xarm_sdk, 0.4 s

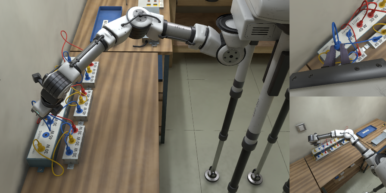R 909 234 1007, 45 -27 -85, -49 -87 2, 14. Base. Camera 516 976 1804, 3 -73 -69, -100 -4 -1
arm.set_servo_cartesian([908.9, 233.6, 1006.8, 178.9, -31.4, -28.8])
arm.set_gripper_position(104)
base.move(0.0, 0.0, 0.0)

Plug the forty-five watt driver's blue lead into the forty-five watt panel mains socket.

arm.set_servo_cartesian([930.8, 223.7, 927.1, 179.9, -41.1, -29.1])
arm.set_gripper_position(0)
